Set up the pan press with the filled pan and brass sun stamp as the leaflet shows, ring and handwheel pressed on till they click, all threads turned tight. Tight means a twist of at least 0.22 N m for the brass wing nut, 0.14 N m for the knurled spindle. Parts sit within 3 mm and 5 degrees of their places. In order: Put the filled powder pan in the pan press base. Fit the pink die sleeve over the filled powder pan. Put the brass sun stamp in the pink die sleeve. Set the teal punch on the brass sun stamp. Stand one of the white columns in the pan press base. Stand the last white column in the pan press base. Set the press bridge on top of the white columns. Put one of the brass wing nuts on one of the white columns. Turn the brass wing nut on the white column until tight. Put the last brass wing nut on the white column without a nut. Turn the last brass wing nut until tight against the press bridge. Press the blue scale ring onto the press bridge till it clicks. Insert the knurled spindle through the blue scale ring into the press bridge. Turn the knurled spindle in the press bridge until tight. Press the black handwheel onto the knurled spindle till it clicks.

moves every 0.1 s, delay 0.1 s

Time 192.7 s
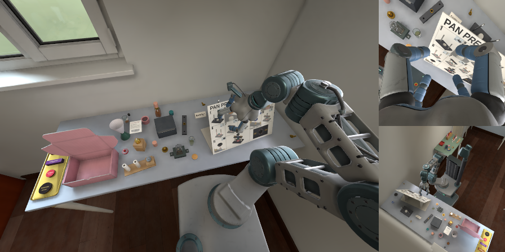C554 R544616347479591536598516515071t500457657i548500658m500548658r452500658e577558255 E494554

R484519493496496496500t500512500i488500500m500488500r512500500e517506517
R484519493496496496500t500505500i488500500m500488500r512500500e528496527
R485520493496496495500t500505500i489500500m500489500r511500500e530488533
R485520493497496495500t500511496i484500494m500484494r516500494e520485534
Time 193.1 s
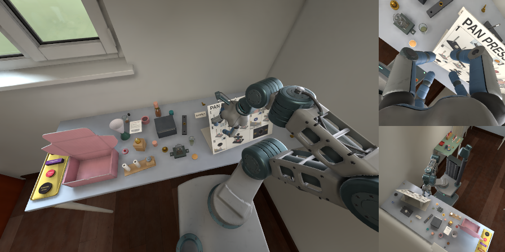C554 R537624344483594529597512520045t500469657i533500658m500533658r467500658e587557265 E494554

R484520493497495496500t500502500i496500500m500496500r504500500e506482531
R484519493496495496500t500511495i481500492m500481492r519500492e497484526
R485519493496496497500t500497502i503500502m500503502r497500502e490489523
R483519494496496497500t500496502i506500502m500506502r494500502e487487522
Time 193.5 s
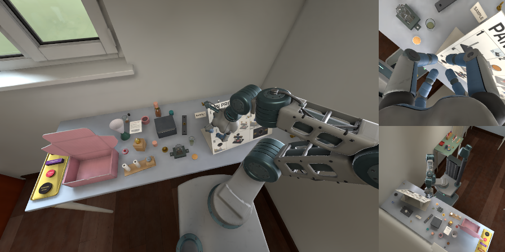C554 R531632341487596523596507526020t500479654i518500654m500518654r482500654e587551277 E494554

R483520493496495497500t500493503i510500504m500510504r490500504e484488522
R485520492496495497500e480490522
R484520493496496497500e479491521
R484519493496496497500e477492521
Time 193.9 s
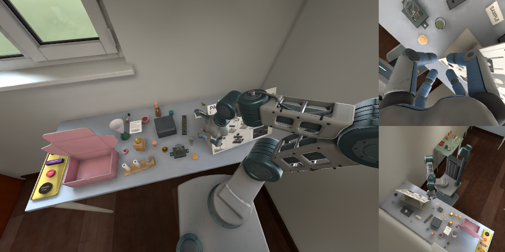C554 R523642337491598516595503532036t500472657i527500657m500527657r473500657e579546286 E494554

R484519493496495497500e475494519
R484519493496495497500e473495518
R485520493496496497500e473498518
R484520493496496497500e473500517
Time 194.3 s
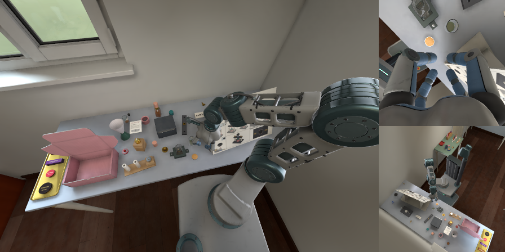C554 R518650335495599510593501538036t500472657i527500657m500527657r473500657e568544295 E494554

R484520494495495497500e473502516
R485519493495495498500e473504515
R486520493496496498500e474505515
R488522495497497498500
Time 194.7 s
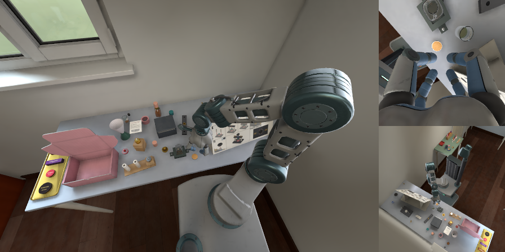C554 R510659332499600502590500544036t500472657i527500657m500528657r473500657e556546302 E494554

R491523497498498499500
R496522498499499500500
R499519499
R500511500
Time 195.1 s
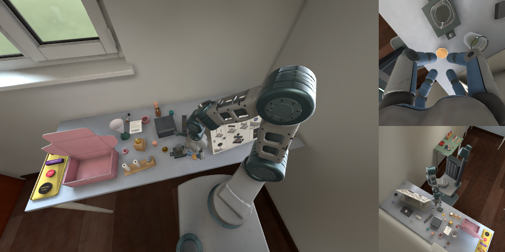C554 R508667331500600500589500546036t500472657i528500657m500528657r473500657e548548307 E494554

hold
hold
hold
hold
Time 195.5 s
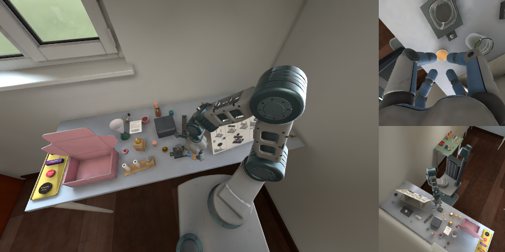C554 R508669331500600500589500546036t500472657i528500657m500528657r473500657e547548307 E494554

R500507500
R500516501
R500522501
R500524500
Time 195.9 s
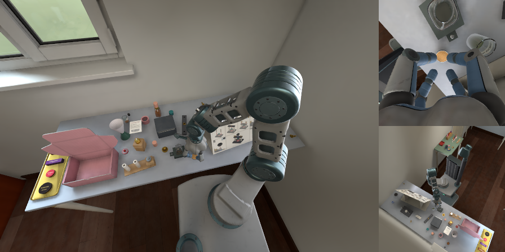C554 R508673331500600500589500546036t500472657i528500657m500528657r473500657e543550310 E494554

R500520499
R500513500
R500506500
hold
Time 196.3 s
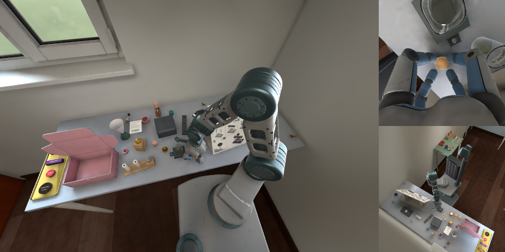C554 R508681331500600500589500546036t500472657i528500657m500528657r473500657e538553313 E494554

R500500500
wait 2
Rt500505500i496500500m500496500r504500500
hold
Rt500505500i495500500m500495500r505500500
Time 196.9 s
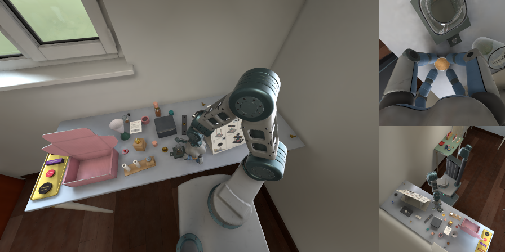C554 R508681331500600500589500546030t500476658i525500657m500525657r475500657e538553313 E494554

Rt500505500i495500500m500495500r505500500
Rt500501500i495500500m500501500r505500500
Rt500502499i497500499m500497499r502500499
Rt500504498i494500497m500493497r506500497
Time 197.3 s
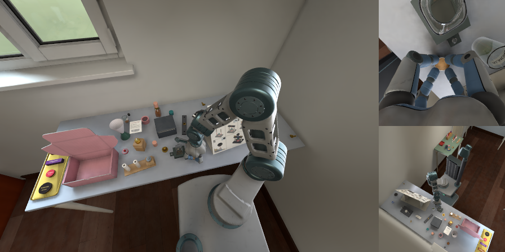C554 R508681331500600500589500546026t500478658i521500658m500523657r479500658e538552313 E494554

hold
Rt500505498i493500497m500492497r507500497
Rt500504498i494500497m500494497r506500497
Rt500504498i493500497m500493497r507500497
Rt500504498i492500496m500491496r508500496
hold
R500500500
R500492500
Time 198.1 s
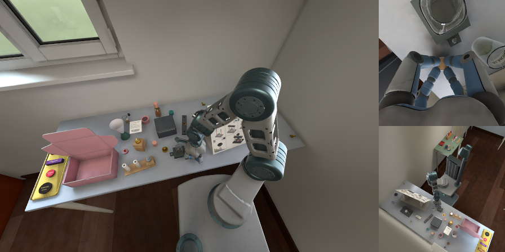C554 R508681331500600500589500546017t500483656i518500656m500519656r482500656e538552313 E494554

R499482502499500500500
R496470509499502500500
R492462518500505500500
R488457525500507500500
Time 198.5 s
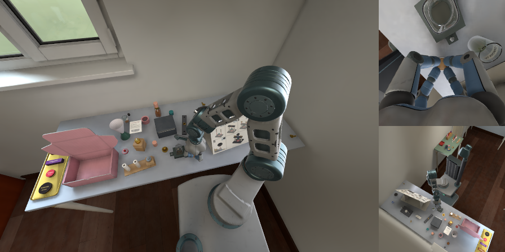C554 R507672333500600500590500544017t500483656i518500656m500519656r482500656e545549310 E494554

R486456529500508499500
R485457532500509499500
R485457532500509500500
R485457532500509500500
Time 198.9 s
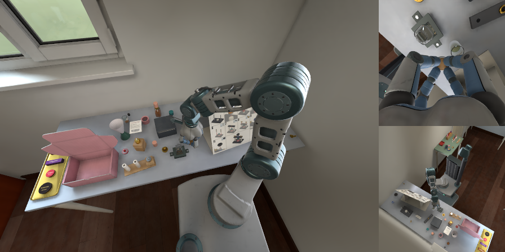C554 R502653345500600500594500533017t500483656i518500656m500519656r482500656e549547310 E494554

R485457532500509500500
R485458532500509499500
R485458532500510499500
R486458533500510500500
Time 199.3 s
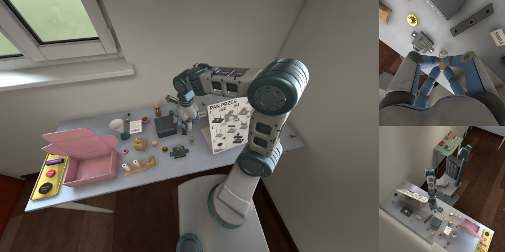C554 R496635359500600499598500521017t500483656i518500656m500519656r482500656e546547314 E494554

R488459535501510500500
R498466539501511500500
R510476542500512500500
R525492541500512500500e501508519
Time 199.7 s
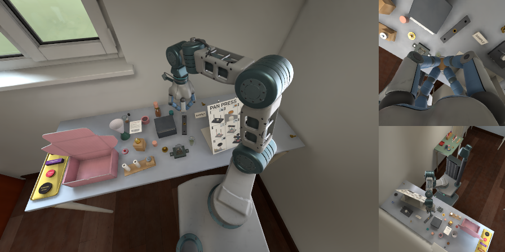C554 R494620374500600500600500506017t500483656i518500656m500519656r482500656e542548321 E494554

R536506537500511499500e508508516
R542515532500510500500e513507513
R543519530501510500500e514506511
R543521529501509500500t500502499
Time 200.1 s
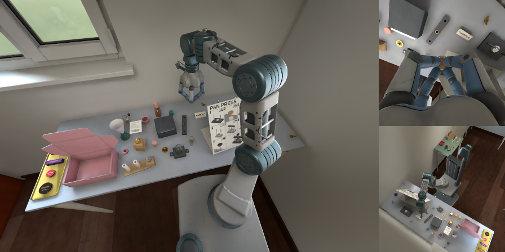C554 R509622388500600499599500490008t500486654i513500653m500513653r488500653e546552328 E494554

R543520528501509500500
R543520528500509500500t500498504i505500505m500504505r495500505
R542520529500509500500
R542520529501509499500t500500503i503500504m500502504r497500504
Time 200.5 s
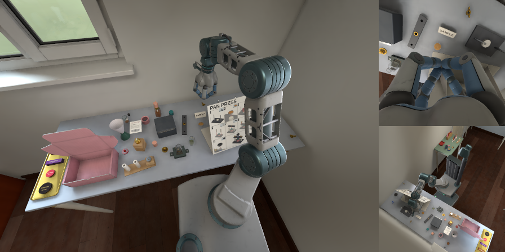C554 R527631400500600499597500477010t500485656i514500655m500514655r486500655e552555334 E494554

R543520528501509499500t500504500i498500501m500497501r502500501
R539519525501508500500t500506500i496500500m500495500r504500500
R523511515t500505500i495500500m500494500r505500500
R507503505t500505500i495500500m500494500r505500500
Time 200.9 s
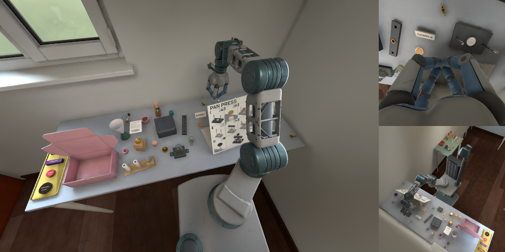C554 R544639411500600499594500465004t500489658i514500657m500512658r486500657e556560341 E494554

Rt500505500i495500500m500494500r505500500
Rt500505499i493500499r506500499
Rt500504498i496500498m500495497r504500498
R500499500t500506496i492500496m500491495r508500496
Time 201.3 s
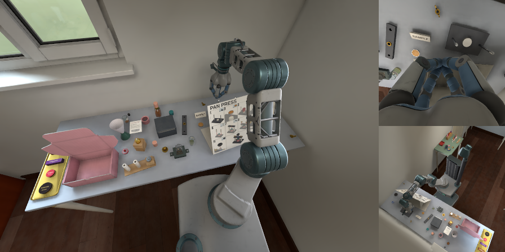C554 R544639411500600500594500465001t500490659i512500659m500510660r488500659e556560341 E494554

R499493500t500501498i497500497m500497497r503500497
R499487499500499500500t500490499i507500498m500508498r493500498
R492492492500494500500t500483499i515500499m500517499r485500499
R484504484500489500500t500484499i514500499m500516499
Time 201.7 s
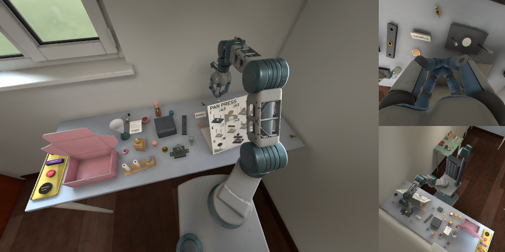C554 R543636410500600500595500468016t500482658i518500657m500517658r482500657e556559340 E494554

R477517478500485500500i510500500r490500500
R476526476500483500500t500496500m500505500
R476531475500483500500
R475531476500483500500
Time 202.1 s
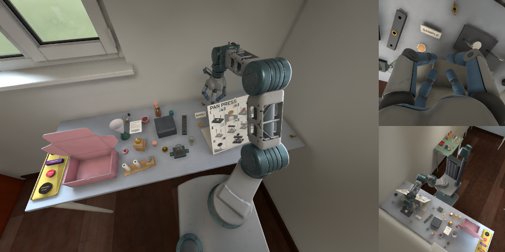C554 R533646401500600500600500491036t500472657i528500657m500527657r472500657e553557335 E494554

R475532476500483500500
R476533476499483500500
R479534479499485501500
R483534484500488501500
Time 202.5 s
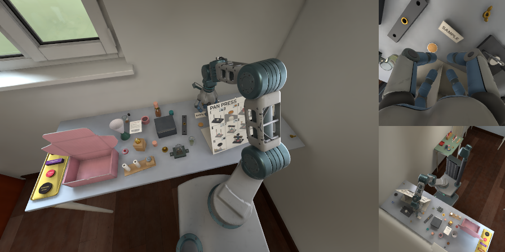C554 R524658392500600500599500513037t500472657i528500657m500527658r472500657e548558335 E494554

R491528490500493500500
R496520496e497510504
R499510499e500507502
hold
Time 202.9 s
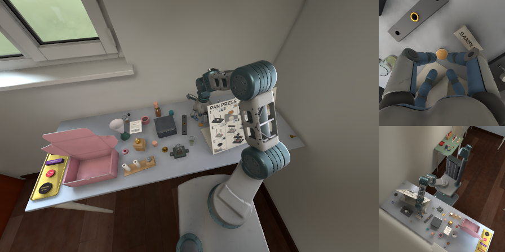C554 R521669388501600500598500521037t500472657i528500657m500527658r472500657e546561336 E494554

R500500500
hold
R500500500
R500503500
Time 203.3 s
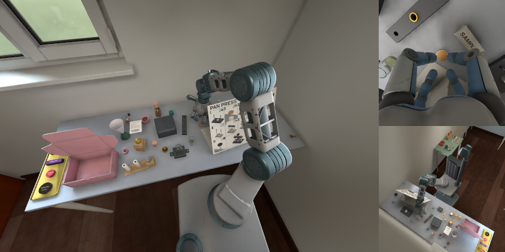C554 R520669388500600500598500521037t500472657i528500658m500527658r472500657e546561336 E494554

R500511500
R501519499
R501524499
R500524500
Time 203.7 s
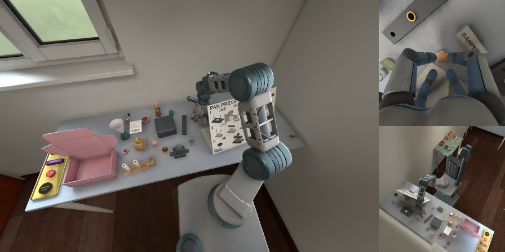C554 R521676388500600499598500521037t500472657i528500658m500527658r472500657e545564339 E494554

R500519500
R500511500
R500504500
hold
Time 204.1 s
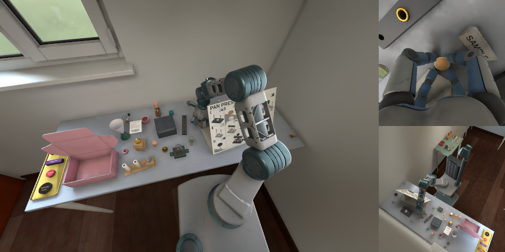C554 R521681388500600500598500521037t500472657i528500657m500527658r472500657e543566342 E494554

hold
hold
Rt500504500i495500500m500495500r504500500
Rr505500500
Rt500505500i495500500m500495500
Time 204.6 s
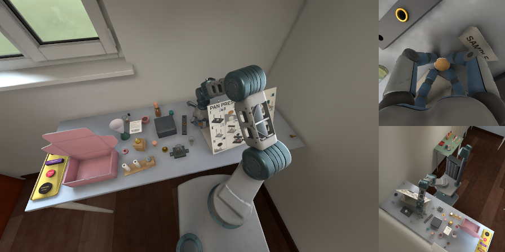C554 R520681388500600500598500521030t500475657i525500658m500524658r475500657e543566341 E494554

Rt500505500i495500500r505500500
Rt500501499i497500499m500497499r502500499
Rt500503498i493500497m500492497r506500497
Rt500503498i492500496m500491496r507500497
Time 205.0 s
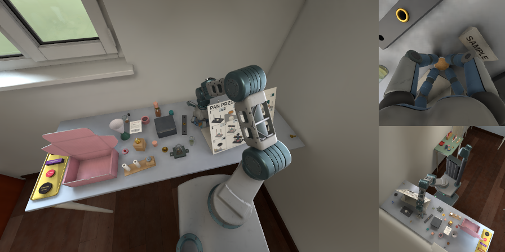C554 R520681388500600500598500521026t500477657i522500657m500522657r478500657e543566341 E494554

Rt500504499
Rt500503499i495500498m500495498r505500498
Rt500503499i495500498m500495498r505500498
Ri494500497m500494497r506500497
Rt500504499i493500497m500493497r507500497
R500498500
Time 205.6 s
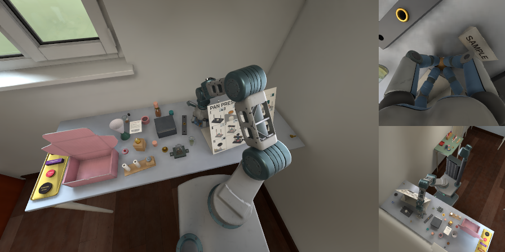C554 R521681388500600500598500521017t500481656i518500655m500517655r482500655e544566341 E494554

R500490500
R500479506501501500500t500504498
R499469515501504500500
R499464525500508500500
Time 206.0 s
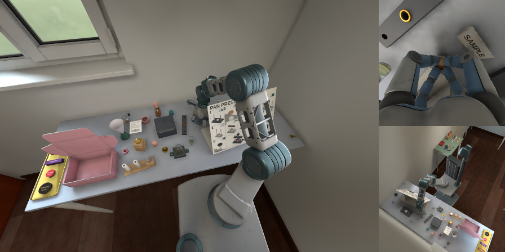C554 R521675390500600501598500520017t500481656i518500655m500516655r482500655e545563340 E494554

R498464533499510500500
R500465538499512500500
R506466539500513500500
R516468536500514500500
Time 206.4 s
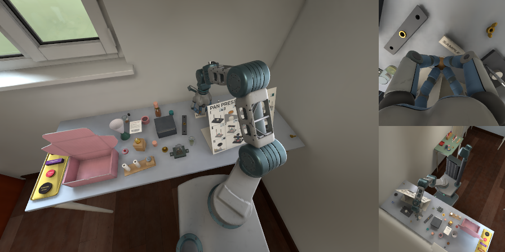C554 R521660404500600500600500505017t500481656i518500655m500516655r482500655e545563344 E494554

R527472531500514500500
R537478526501514500500
R544484520501513500500e520504506
R549487515500512500500e523505505
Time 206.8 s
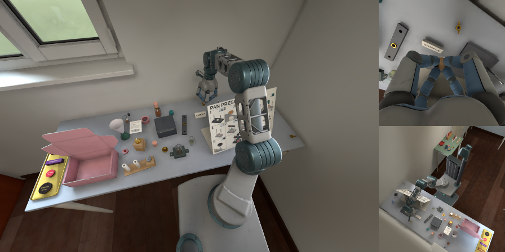C554 R533649416500600500599500484017t500481656i518500655m500516655r482500655e550565348 E494554

R551489514500512500500e523506506
R550492514500512499500
R549497513500513499500
R543509512500515500500
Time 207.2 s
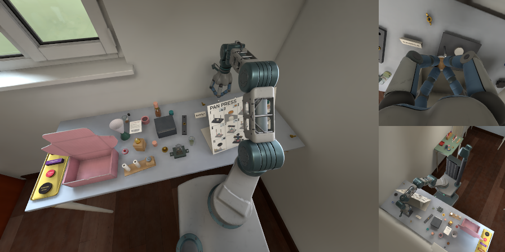C554 R555645422500600500594500467017t500481656i518500655m500516655r482500655e559568351 E494554

R531527508500515500500
R517540505500513500500
R506545502501510499500
R501540500501506499500
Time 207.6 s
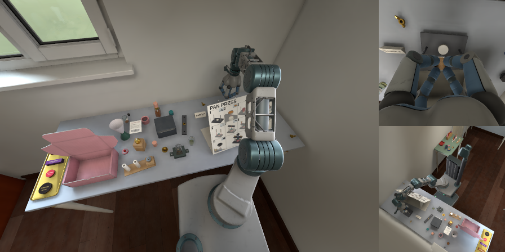C554 R566657425499600499586500448017t500481656i518500655m500516655r482500655e563574356 E494554

R499529500
R500517500e502508502
R500507500500500500500
hold
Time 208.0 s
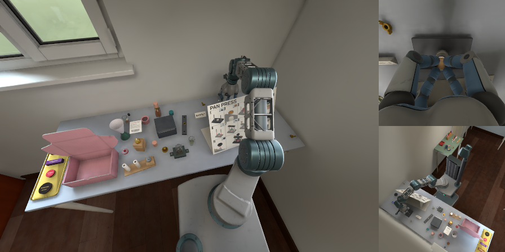C554 R566668425500600500584500446017t500481656i518500655m500516655r482500655e564577357 E494554

R499500500
hold
hold
R501503500
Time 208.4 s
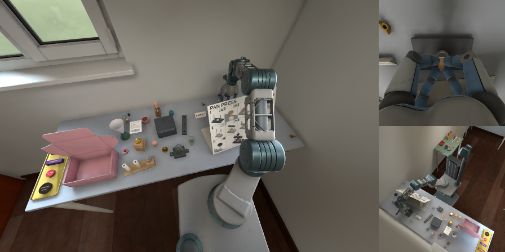C554 R566668425500600500584500445017t500481656i518500655m500516655r482500655e564577357 E494554

R501508499
R501510499
R500508500
R500508500
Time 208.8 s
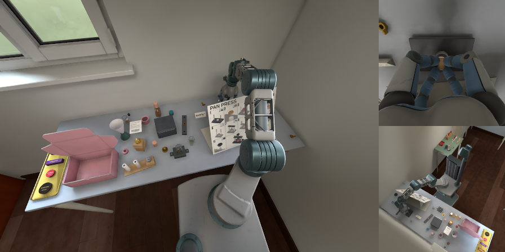C554 R566671424500600500584500445017t500481656i518500655m500516655r482500655e564578358 E494554

R500508500
R500505500
hold
hold
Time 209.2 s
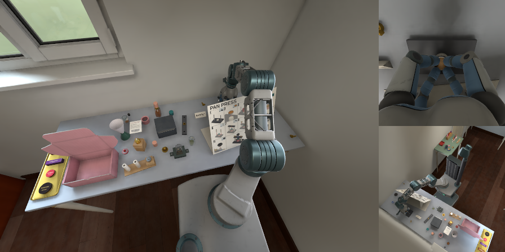C554 R566673425500600500584500445017t500481656i518500655m500517655r482500655e564579358 E494554

Rt500503498i494500497m500494497r506500497
Rt500499500i500500499m500500499r501500499
Rt500494501i507500501m500508501r494500501
Rt500492502i510500502m500511502r491500502
Rt500492502
Rt500496501
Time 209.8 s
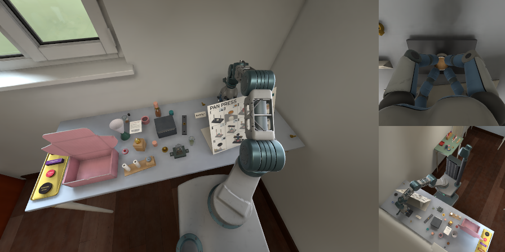C554 R566673424500600500584500445031t500474657i524500656m500524656r476500657e564579358 E494554

R500499500
R500495500
R500492500
R500491500
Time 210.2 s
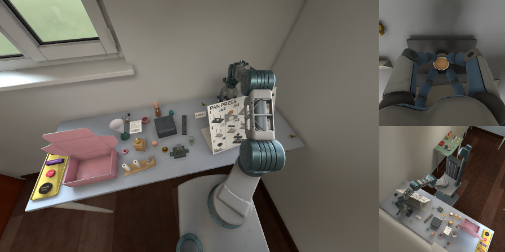C554 R566672424500600500584500445036t500472658i527500657m500527657r473500657e564578358 E494554

R500493500t500501500
hold
hold
hold
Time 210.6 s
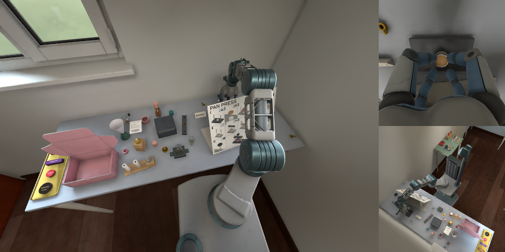C554 R566670424500600500584500445035t500473658i527500657m500527657r473500657e564578358 E494554

R500491500500499500500t500489500i511500500m500511500r489500500
R500480500500497500500t500488500i512500500m500512500r487500500
R499466499500495500500t500490500r490500500
R496456498500493500500m500505500
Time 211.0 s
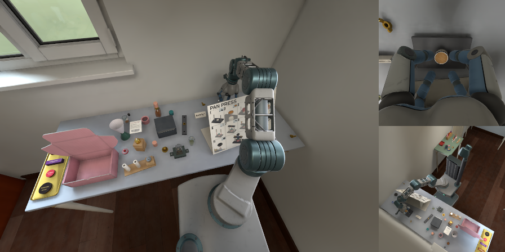C554 R566662424500600500586500449057t500462658i538500657m500538657r462500657e564574356 E494554

R488452495500491500500
R478454491500490500500e492482485
R465465486500490500500e487483484
R456477482499491500500e483484484
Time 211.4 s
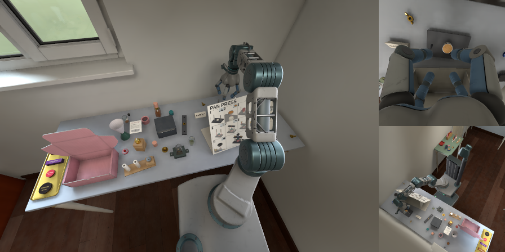C554 R555643420500600501593500463060t500460658i539500657m500540657r461500657e560566349 E494554

R450488479499491500500e480486485
R449493479499492500500
R449495479500492500500
R449496479500492500500
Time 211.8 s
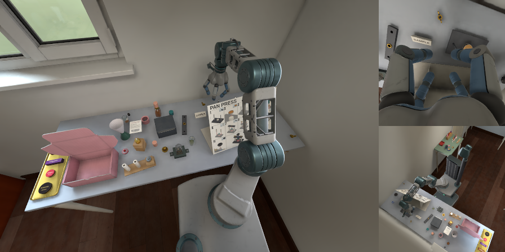C554 R536640413500600501596500473060t500460658i539500657m500540657r461500657e551560343 E494554

R448496478499492500500
R449496479499492501500
R448496479500492501500
R449496479500492500500
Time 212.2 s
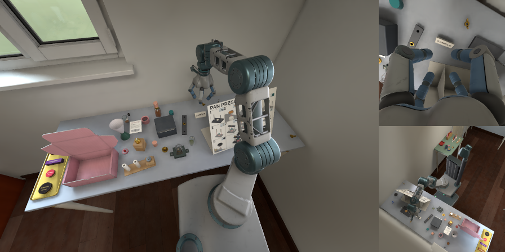C554 R511638403500600501599500486060t500460658i539500657m500540657r461500657e542557339 E494554

R449496478500492500500e479500494
R449496479499492500500
R450496479499492500500
R448496479500492501500
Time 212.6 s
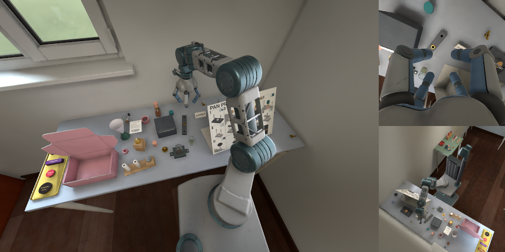C554 R490636394500600500600500497060t500460658i539500657m500540657r461500657e532557337 E494554

R447497480500492501500
R448498482500492500500
R448504487500491500500
R447510492500491500500
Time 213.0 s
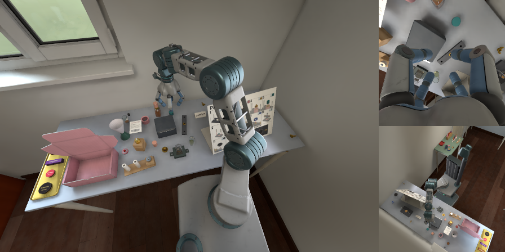C554 R470636388500600500600500508060t500460658i539500657m500540657r461500657e519559337 E494554

R448516499500492500500
R449521505500492500500e460526513
R451525509500491501500
R454528513501492501500
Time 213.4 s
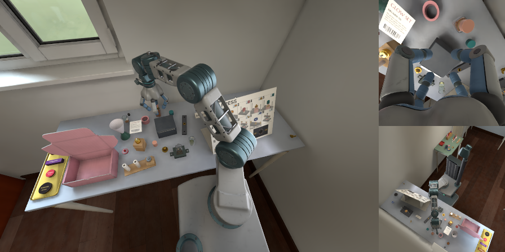C554 R449644390500600499598500521060t500460658i539500657m500540657r461500657e502569343 E494554

R455529515501492501500
R455530514501492501500
R462531513500493501500
R470532511501495500500
